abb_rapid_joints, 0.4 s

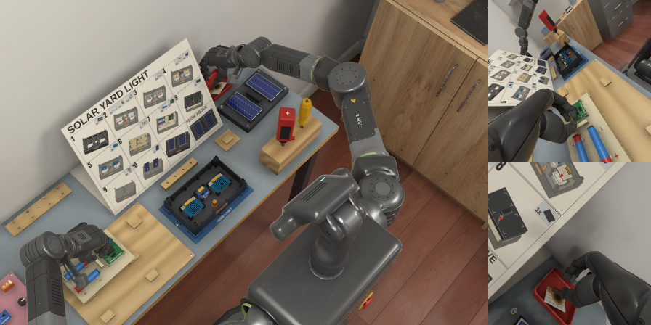R joints 87 45 -109 54 114 -26 -18, 671 -381 873, 13 4 -99, 96 26 14, 13, tips 15 33 124, 24 60 126, 7 61 125, -10 40 66, -21 39 59. L joints 79 57 -87 89 116 -63 -68, 470 236 897, 3 0 -100, -1 100 0, 4, tips 16 -40 123, 23 -58 124, 6 -59 124, -10 -40 65, -21 -39 59. Torso joints 300. Base. Camera -116 462 2347, 30 -41 -86, -73 -68 6
T_ROB_R: MoveAbsJ [87.4,45.5,-109.2,53.7,114.4,-26.0,-17.8], vmax, fine, tool0;
T_ROB_R: g_MoveTo 12.9;
T_ROB_R: Set_thumb [15.1,32.8,124.5];
T_ROB_R: Set_index [23.9,60.4,125.8];
T_ROB_R: Set_middle [6.6,60.9,125.1];
T_ROB_R: Set_ring [-9.7,40.5,65.9];
T_ROB_R: Set_little [-21.3,39.3,59.4];
T_ROB_L: MoveAbsJ [78.9,56.5,-86.6,88.9,115.9,-62.9,-67.8], vmax, fine, tool0;
T_ROB_L: g_MoveTo 4.0;
T_ROB_L: Set_thumb [15.9,-39.6,122.6];
T_ROB_L: Set_index [23.3,-58.3,124.2];
T_ROB_L: Set_middle [6.0,-58.8,123.9];
T_ROB_L: Set_ring [-10.0,-40.2,65.4];
T_ROB_L: Set_little [-21.4,-39.1,59.1];
Set_torso [300.1];
Set_base [0.0,0.0,0.0];

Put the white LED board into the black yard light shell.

T_ROB_R: MoveAbsJ [87.4,45.5,-109.3,53.9,114.3,-25.8,-17.6], vmax, fine, tool0;
T_ROB_R: g_MoveTo 13.4;
T_ROB_R: Set_thumb [15.3,32.1,124.5];
T_ROB_R: Set_middle [6.7,60.7,125.1];
T_ROB_R: Set_ring [-9.7,40.5,66.0];
T_ROB_R: Set_little [-21.2,39.3,59.3];
T_ROB_L: MoveAbsJ [76.7,56.2,-86.5,87.9,115.4,-61.3,-69.8], vmax, fine, tool0;
T_ROB_L: g_MoveTo 14.1;
T_ROB_L: Set_thumb [15.2,-32.4,124.6];
T_ROB_L: Set_index [24.0,-61.3,125.3];
T_ROB_L: Set_middle [6.0,-61.8,125.1];
T_ROB_L: Set_ring [-10.1,-40.3,65.3];
T_ROB_L: Set_little [-20.9,-39.1,59.2];
Set_base [-0.2,0.1,0.0];
